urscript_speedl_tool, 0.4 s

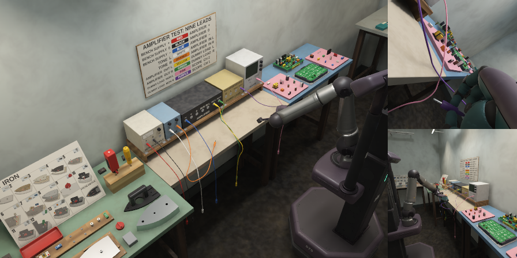R 435 1283 1556, 39 85 36, 14 -44 89, 0, tips 18 35 106, 19 55 108, 7 45 62, -10 43 56, -22 42 51. Base. Camera 2113, -4 65 76, 100 6 0

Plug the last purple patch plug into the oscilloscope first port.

speedl(in_tool([0.005, 0.100, -0.115, 0.44, 0.33, 0.42]), a=5)
rq_move(255)
set_thumb([0.000, 0.000, 0.000])
set_index([0.000, 0.000, 0.000])
set_middle([0.000, 0.000, 0.000])
set_ring([0.000, 0.000, 0.000])
set_little([0.000, 0.000, 0.000])
set_base([0.000, 0.000, 0.000])
